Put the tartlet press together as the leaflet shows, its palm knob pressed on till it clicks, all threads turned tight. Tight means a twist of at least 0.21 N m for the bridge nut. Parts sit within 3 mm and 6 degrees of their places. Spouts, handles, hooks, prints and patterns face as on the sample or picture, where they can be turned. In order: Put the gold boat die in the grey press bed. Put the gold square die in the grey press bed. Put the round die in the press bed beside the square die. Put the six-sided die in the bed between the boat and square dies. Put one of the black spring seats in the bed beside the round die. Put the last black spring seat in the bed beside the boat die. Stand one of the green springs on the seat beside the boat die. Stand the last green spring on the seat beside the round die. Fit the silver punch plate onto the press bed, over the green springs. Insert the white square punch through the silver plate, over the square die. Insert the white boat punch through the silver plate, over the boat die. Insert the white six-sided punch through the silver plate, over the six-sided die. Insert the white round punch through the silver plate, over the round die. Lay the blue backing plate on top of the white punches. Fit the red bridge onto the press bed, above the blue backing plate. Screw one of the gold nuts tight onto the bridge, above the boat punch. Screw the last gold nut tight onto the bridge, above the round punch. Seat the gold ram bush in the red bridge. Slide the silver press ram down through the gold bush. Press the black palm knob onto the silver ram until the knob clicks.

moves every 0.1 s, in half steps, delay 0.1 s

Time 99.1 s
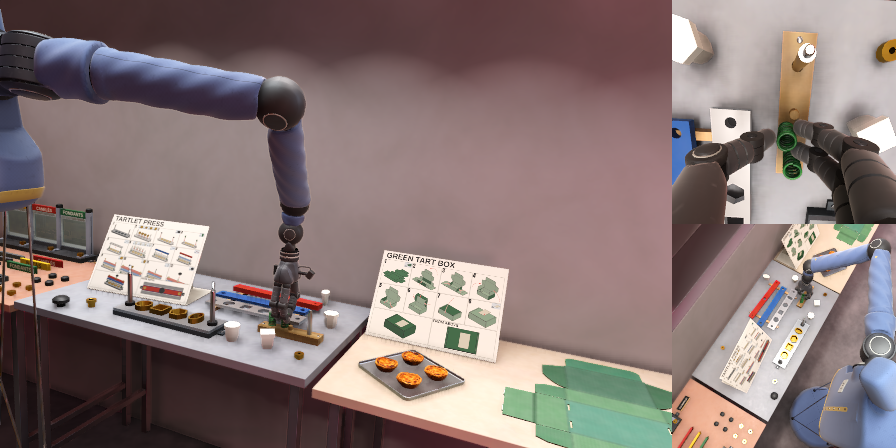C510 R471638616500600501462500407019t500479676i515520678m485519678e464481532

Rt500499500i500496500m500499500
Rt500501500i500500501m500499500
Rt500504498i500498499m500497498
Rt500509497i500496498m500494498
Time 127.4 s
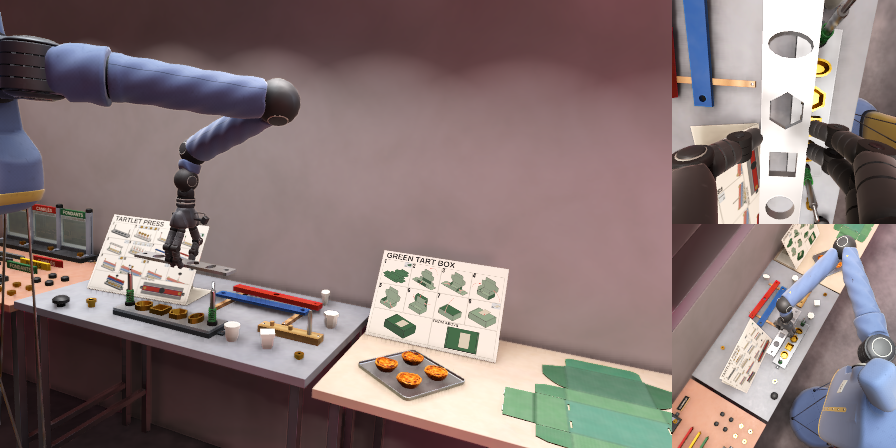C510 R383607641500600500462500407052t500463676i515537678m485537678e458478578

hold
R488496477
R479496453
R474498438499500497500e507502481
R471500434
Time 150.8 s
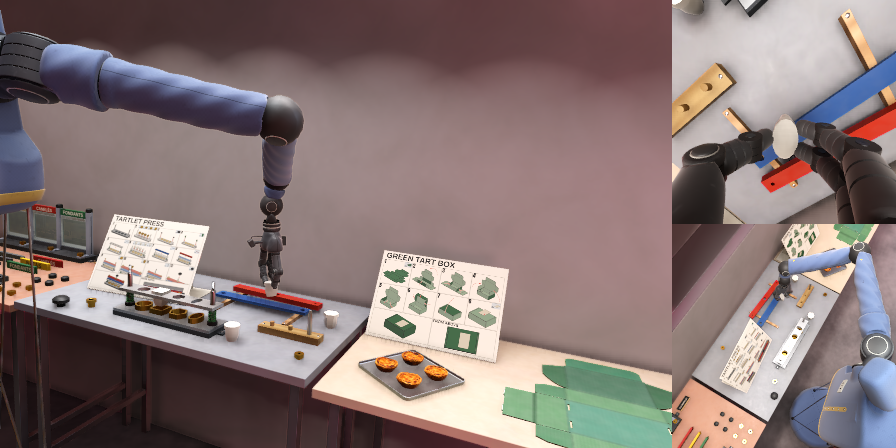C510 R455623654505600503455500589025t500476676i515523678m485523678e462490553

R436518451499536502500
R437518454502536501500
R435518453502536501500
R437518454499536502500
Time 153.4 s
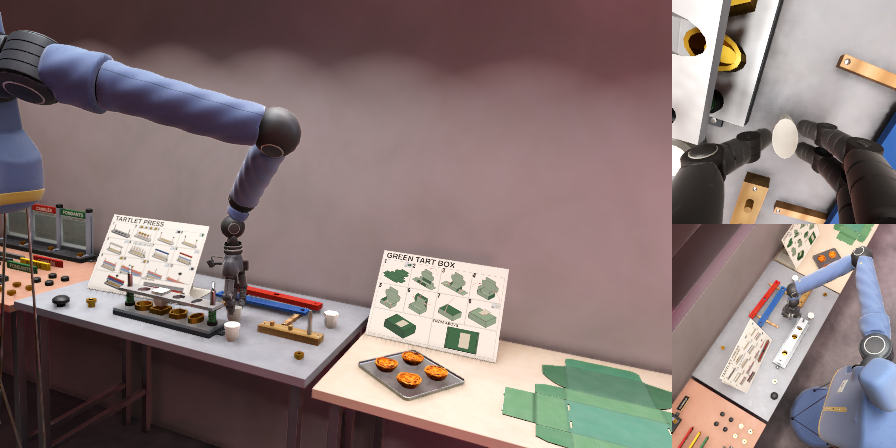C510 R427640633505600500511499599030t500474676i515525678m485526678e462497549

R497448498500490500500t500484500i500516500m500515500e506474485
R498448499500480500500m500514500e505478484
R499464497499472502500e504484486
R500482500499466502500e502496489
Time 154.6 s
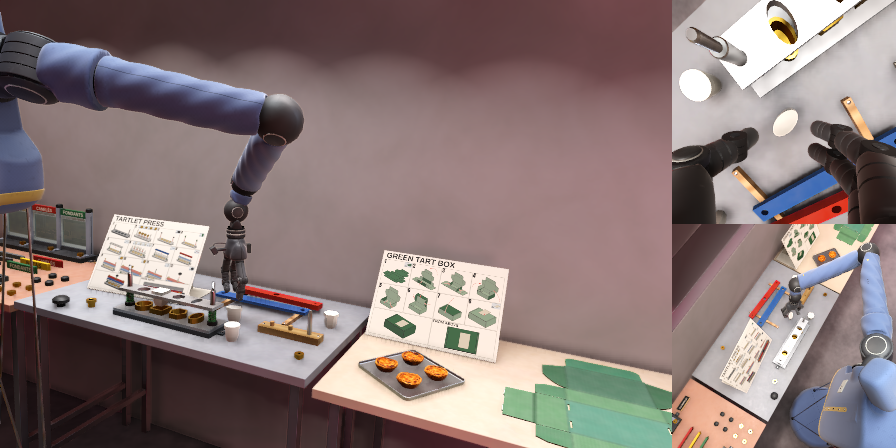C510 R427627633502600503448499586063t500457676i515542678m485542678e463490543

R500492500500464500500
R498492499499466502500
R498492499497466501500
R498490499498464499500
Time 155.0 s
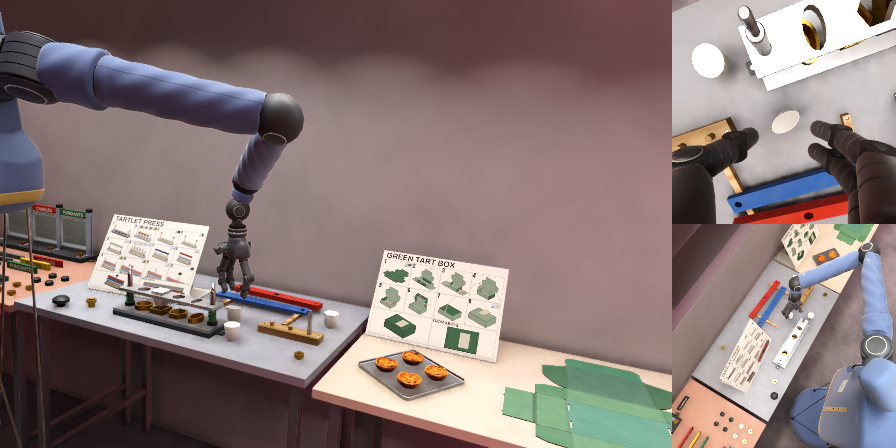C510 R428626633501600503429499571063t500457676i515542678m485542678e463490542

R498490499500464500500
R500492500500466500500
R500492500498466499500e500494507
R498492499497464501500
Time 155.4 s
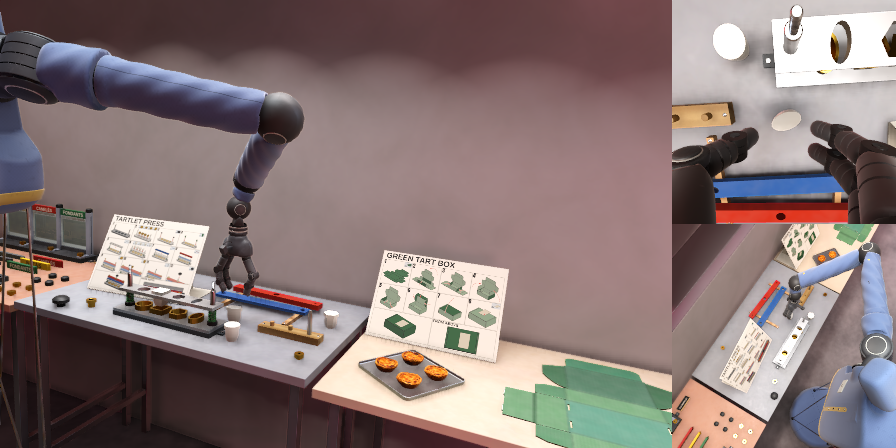C510 R428625633501600502411500546063t500457676i515542678m485542678e463489542

R497492501499464502500
R498494499500466500500
R498500499498468499500
R498508499498472499500
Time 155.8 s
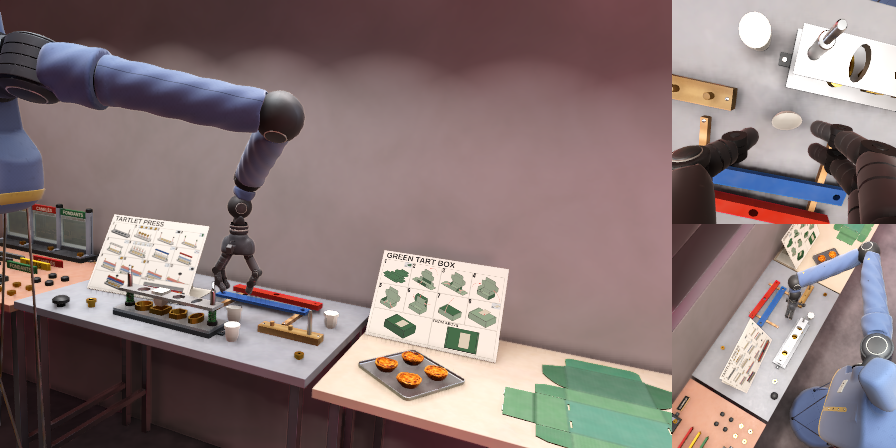C510 R428624633500600501402500520063t500457676i515542678m485542678e464488543

R497520501500482500500
R498528499500492500500
R498518496
hold
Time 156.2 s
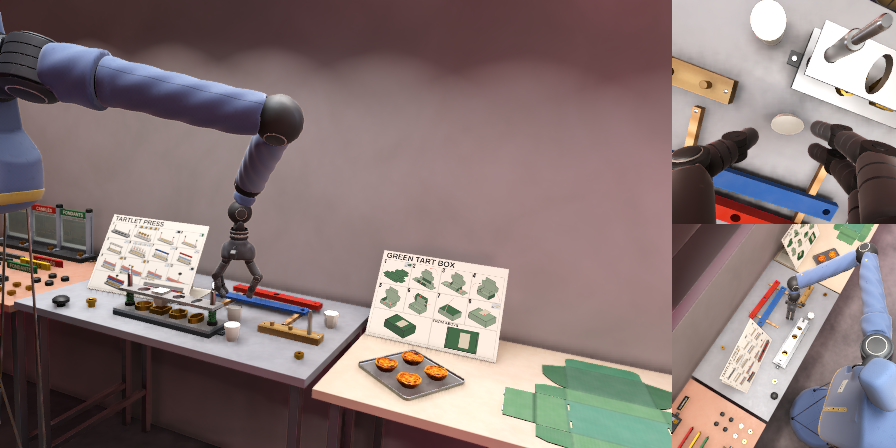C510 R428629633500600500400500508063t500457676i515542678m485542678e463490545

hold
hold
hold
R497514501
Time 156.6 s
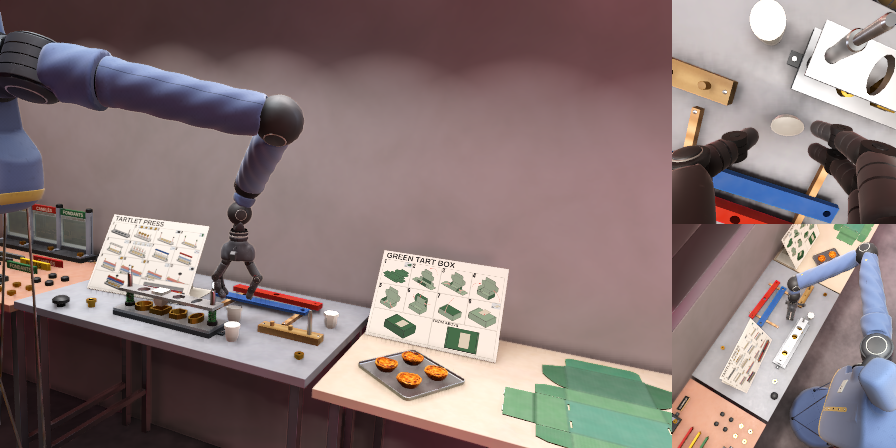C510 R428629633500600500400500509063t500457676i515542678m485542678e463490545

R496530500
R497538498
R498538496
R497530498
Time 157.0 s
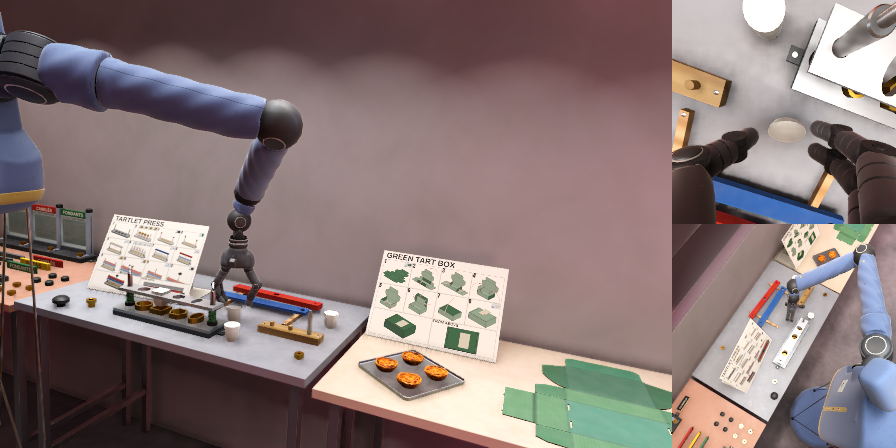C510 R428636633500600500400500509063t500457676i515542678m485542678e463493548

R497518498e499502509
R497506498
hold
hold
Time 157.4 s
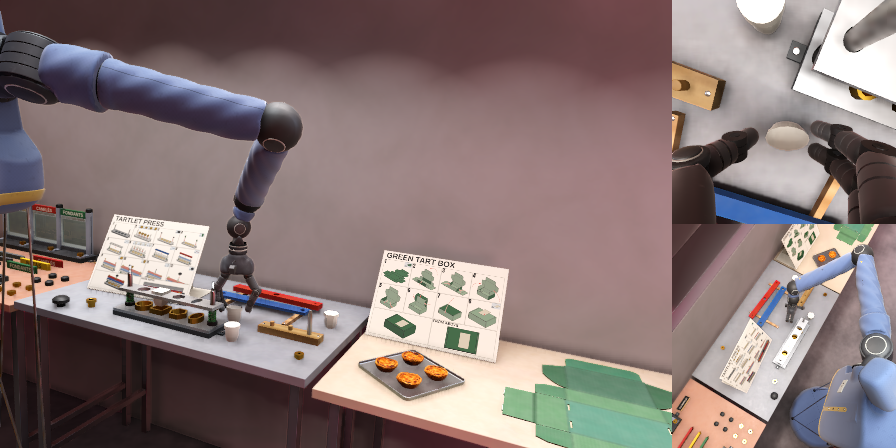C510 R428640633500600500400500509063t500457676i515542678m485542678e462494550

Rt500505500i500495500m500495500
R498498499
Rt500505500i500495500m500495500
Rt500505500i500495500m500495500
Rt500505500i500495500m500495500
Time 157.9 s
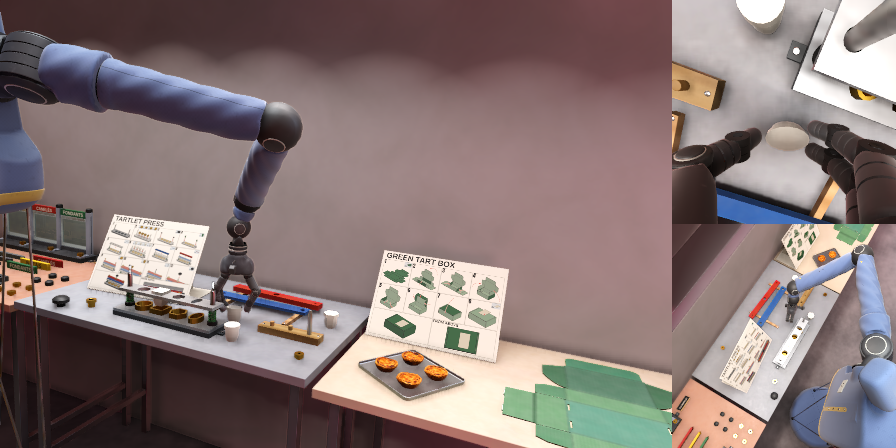C510 R428641633500600500400500509054t500461677i515538678m485538678e462494550

Rt500505500i500495500m500495500
Rt500505500i500495500m500495500
Rt500499500i500499500m500495500
Rt500502499i500498499m500498499
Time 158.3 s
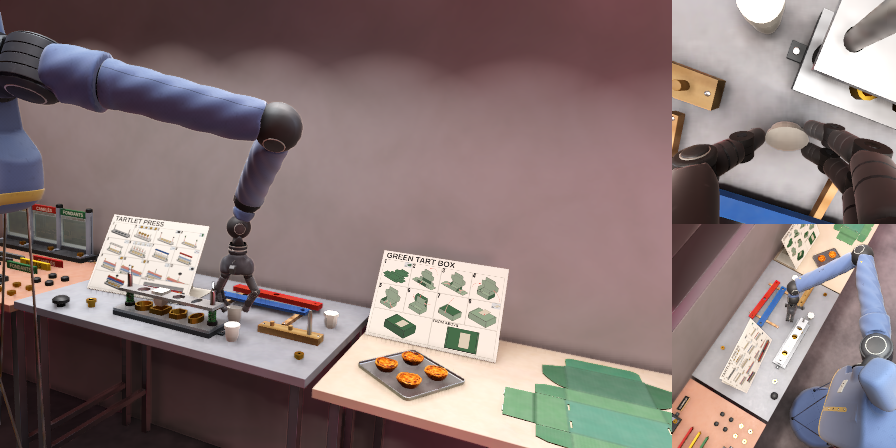C510 R428640633500600500400500509044t500466677i515533678m485532678e462494550

Rt500508498i500494499m500495499
Rt500515496i500490497m500492497
Rt500516495i500489497m500490497
Rt500515496i500488497m500489497
hold
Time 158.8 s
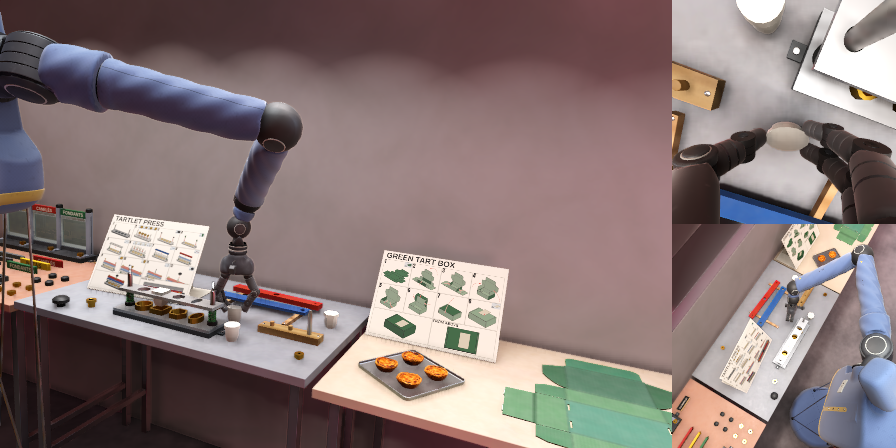C510 R428641633500600500400500509042t500468676i515532678m485531678e462494550

hold
R498474499
R497450498
R491430495500492500500
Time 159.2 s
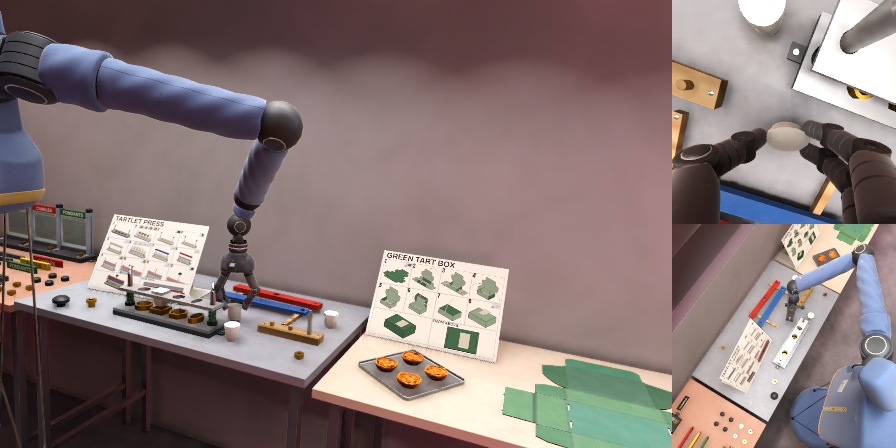C510 R428637633500600500400500509041t500468676i515532678m485531678e462493549

R487424490500484500500
R479434488500476500500
R472454484500468500500
R472466484500464500500
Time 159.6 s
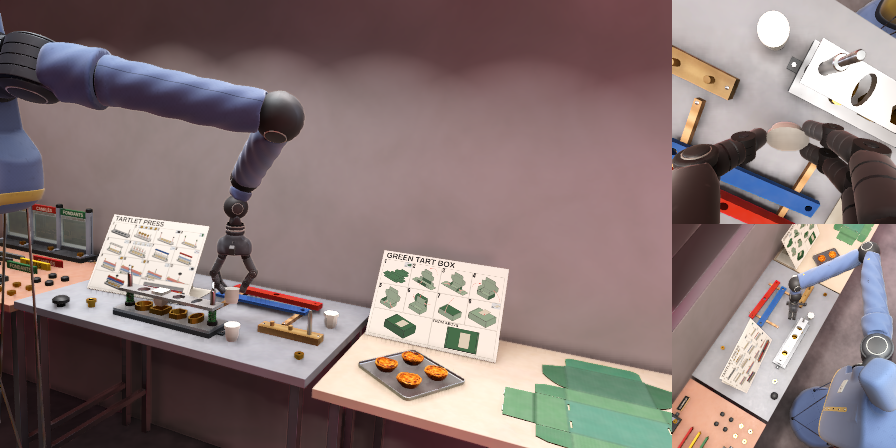C510 R426624632500600501400500498041t500468676i515532678m485531678e464488543

R472472484497464501500
R471476483497466501500
R471478483500466500500
R472480481500464500500
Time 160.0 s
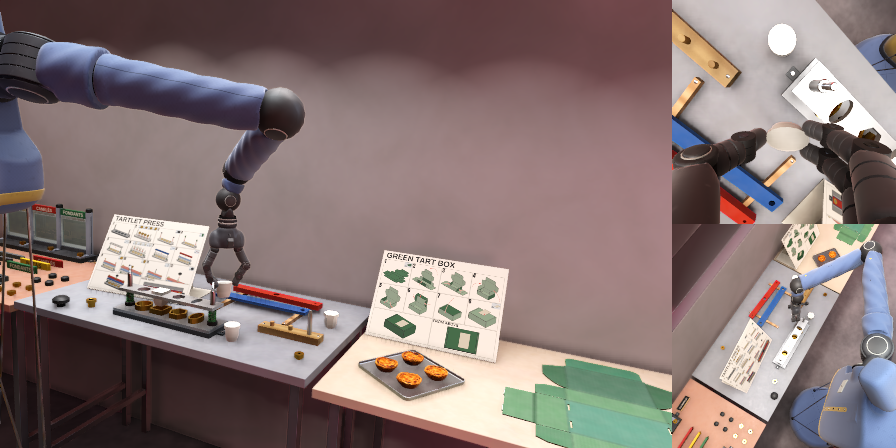C510 R419618628500600500405500468041t500468676i515532678m485531678e464487541

R472480481500464500500
R471480483500464500500
R471480483497466501500
R471480483497466501500e502492497
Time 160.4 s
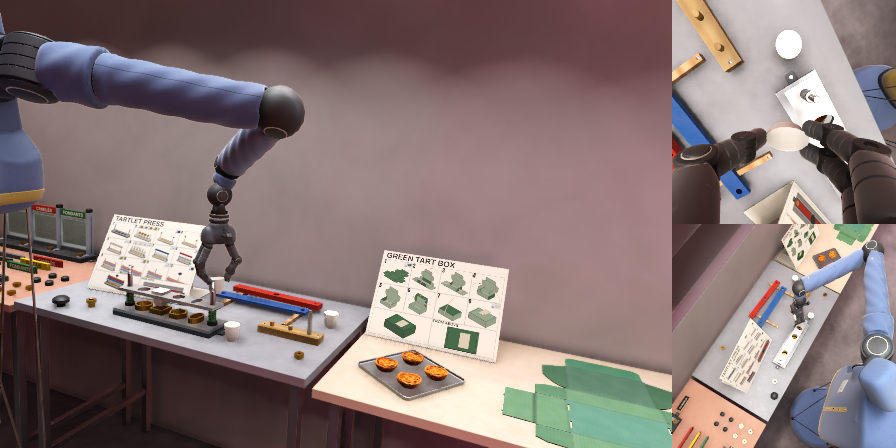C510 R413614624500600501418501443041t500468676i515532678m485531678e464486539

R471482483500464500500e501490494
R471480483500464500500
R472480481500466500500
R471482483500466500500
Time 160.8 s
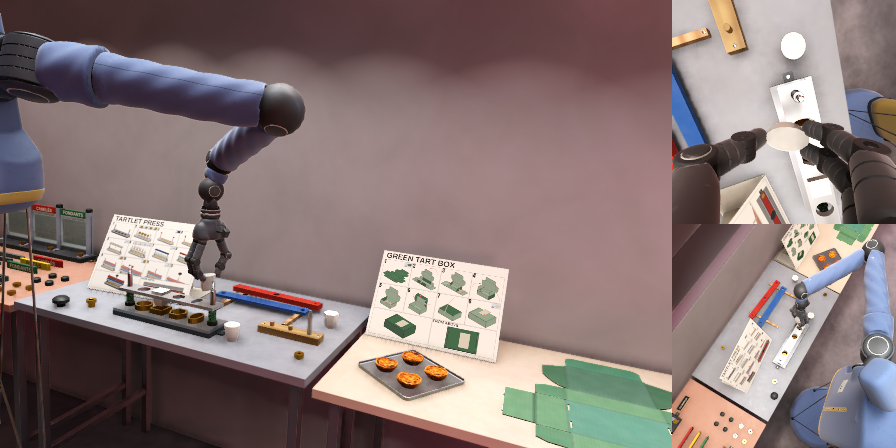C510 R407610620500600500437500423041t500468676i515532678m485531678e464484539

R469484482498464499500
R472494484498466499500
R475508488500472500500
R484522491499484502500
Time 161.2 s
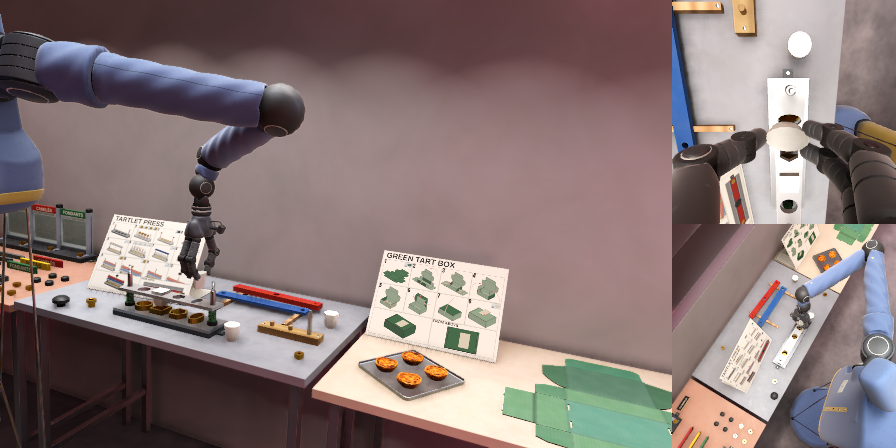C510 R402609617501600500459500409041t500468676i515532678m485531678e464485539

R494528494
R499518497
hold
R497496498
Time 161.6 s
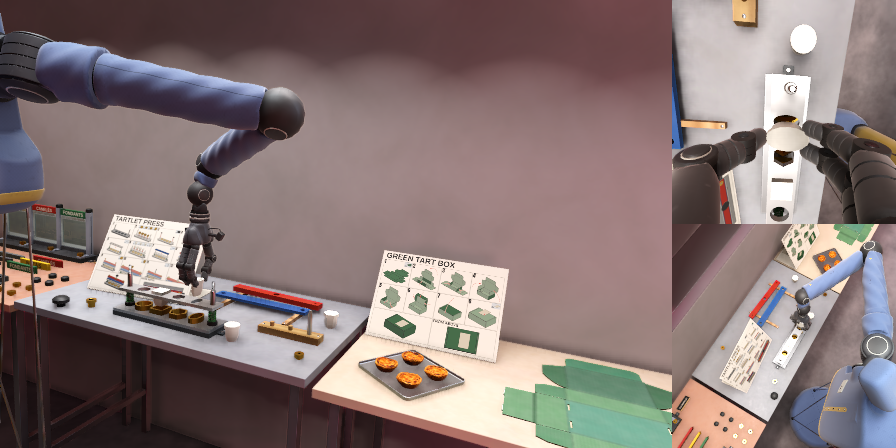C510 R401614616500600499463499407041t500468676i515532678m485531678e464487541

hold
hold
hold
R498508499
R498520496501500498500
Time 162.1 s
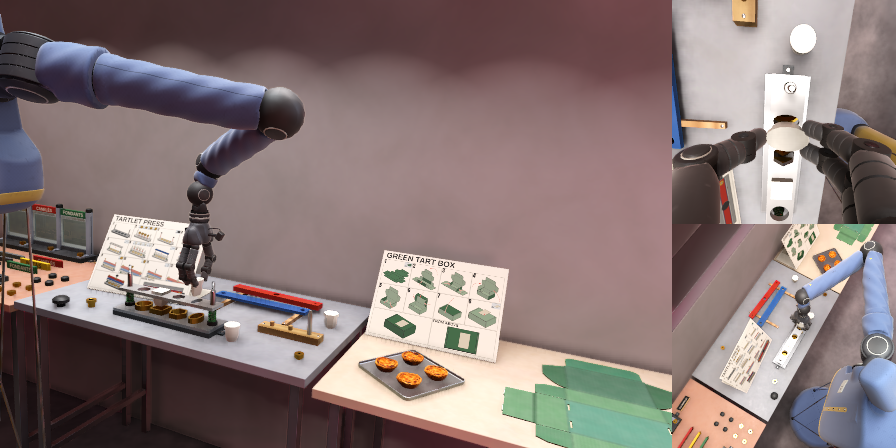C510 R401614616500600500463500407041t500468676i515532678m485531678e464487541

R498520496
R498514499
R497508501
R497506498
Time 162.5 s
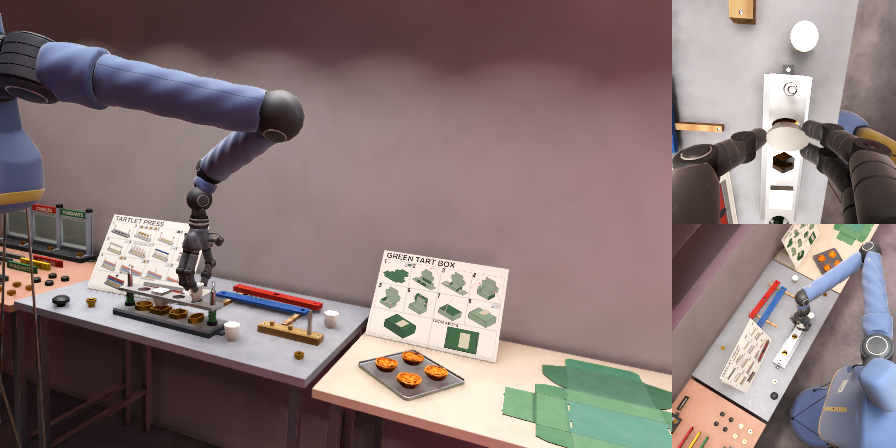C510 R401618616501600500463500407041t500468676i515532678m485531678e464488542

R497506498500498500500
R498506499
R498502499
hold
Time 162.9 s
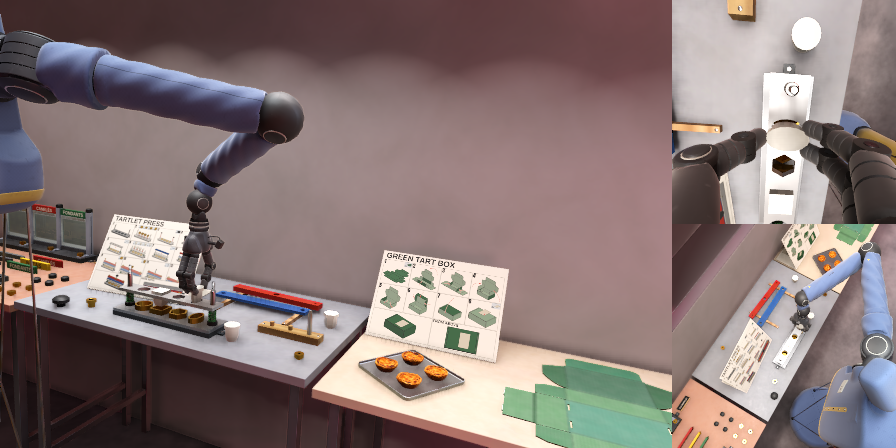C510 R401620616501600500463500407041t500468676i515532678m485531678e463489542

hold
R497514498e501498503
R497530498
R498528499
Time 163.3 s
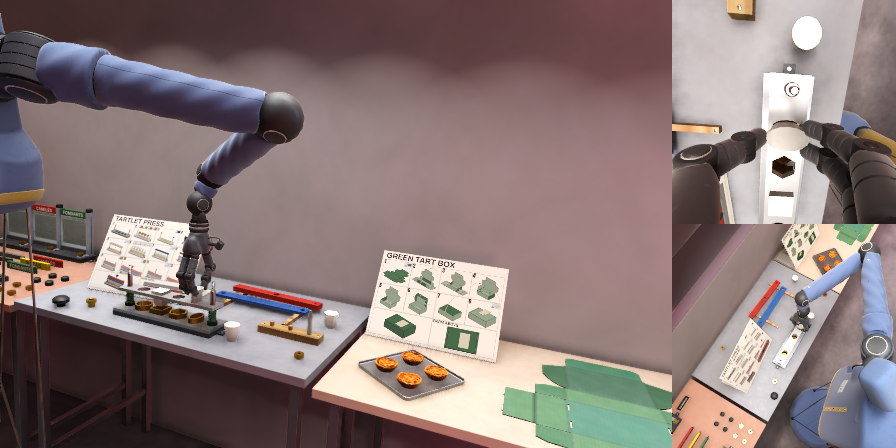C510 R401622616501600500463500407041t500468676i515532678m485531678e463489543

R498518499
R497508498
hold
hold
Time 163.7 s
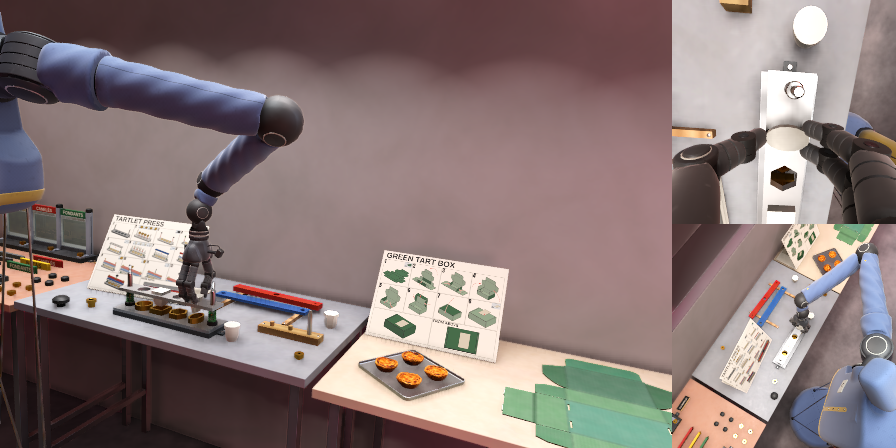C510 R401627616501600500463500407041t500468676i515532678m485531678e463491545

hold
R498498499t500507498i500494499m500494499
Rt500501500i500499500m500499500
Rt500499500i500502500m500502500
R498494499t500498500i500503500m500503500
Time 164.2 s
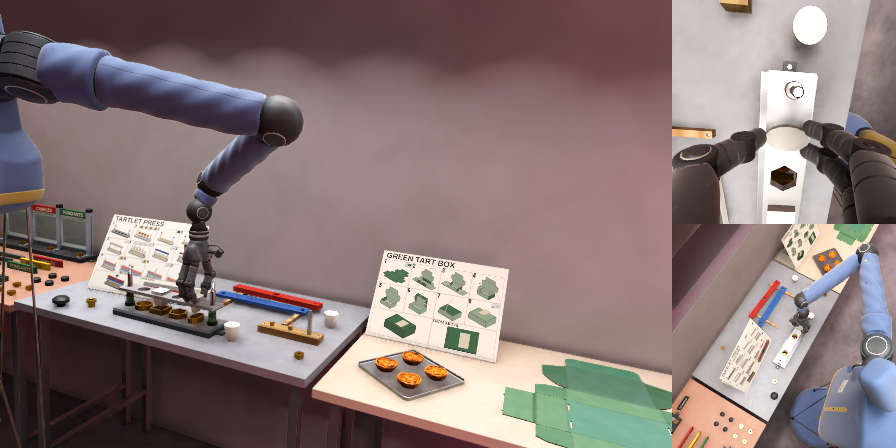C510 R401627616501600500463500407042t500467676i515532678m485531678e463491545

R497474498t500497500i500504500m500504500
R502454497t500492500i500508500m500508500
R530454485500498500500t500491500i500508500m500508500
R560466473500496500500
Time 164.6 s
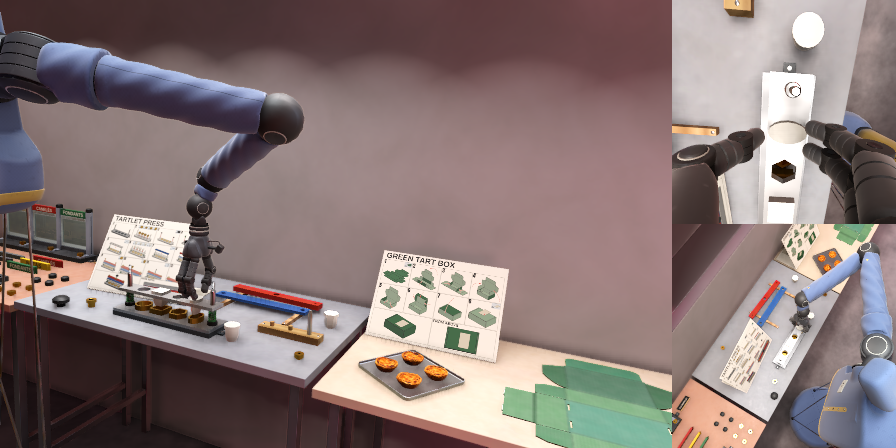C510 R401622616501600500463500407051t500463676i515536678m485536678e464489542

R583482465500496500500t500497500
R595496461500494500500i500501500
R600502468500494500500
R601502482501494498500
